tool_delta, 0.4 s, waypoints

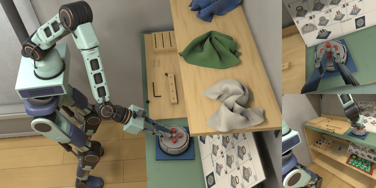R -6 1153 733, 79 61 -3, -4 1 -100, 15. Base. Camera 2109, -7 77 63, 100 9 0

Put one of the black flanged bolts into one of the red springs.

R492500506500500500515 B500500500
